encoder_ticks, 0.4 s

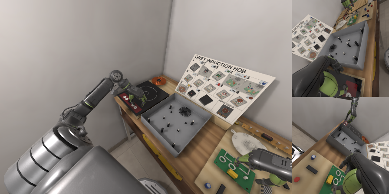R joints 28 60 -22 123 91 -80 -30, 367 -216 125, 0 0 -100, 27 96 0, 34, tips 15 11 124, 15 77 125, 6 44 74, -10 40 66, -22 39 60. L joints 15 54 3 105 87 -88 -44, 418 337 110, 4 -2 -100, -48 88 -4, 37, tips 15 -21 124, 23 -73 125, 7 -72 125, -10 -40 66, -22 -39 60. Torso joints 447. Base. Head 35 43. Camera 90 48 572, 60 42 -68, 57 -82 0
2371,2730,1799,3442,3083,1140,1704,34,15,11,124,15,77,125,6,44,74,-10,40,66,-22,39,60,2220,2665,2084,3246,3035,1047,1546,37,15,-21,124,23,-73,125,7,-72,125,-10,-40,66,-22,-39,60,447,0,0,2048,2443,2533

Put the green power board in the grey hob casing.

2316,2727,1786,3430,3047,1185,1666,28,15,17,125,15,76,125,7,44,74,-10,41,66,-22,39,59,2220,2665,2084,3245,3035,1047,1546,37,15,-21,124,23,-73,125,7,-72,125,-10,-40,66,-21,-39,60,447,0,0,2048,2443,2533
